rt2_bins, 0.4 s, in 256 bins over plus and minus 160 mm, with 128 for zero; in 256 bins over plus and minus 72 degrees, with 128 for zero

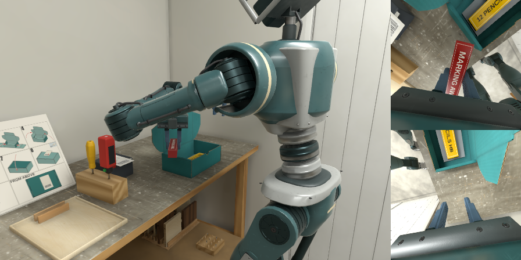R 500 -283 213, 0 0 -100, 99 16 0, 40. L 400 113 162, 0 0 -100, -71 -71 -1, 30. Base. Camera -367 804 507, 66 -70 -27, -73 -69 0

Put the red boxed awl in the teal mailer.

0 128 128 128 128 128 128 163 156 59 118 128 128 102 255 128 128 128
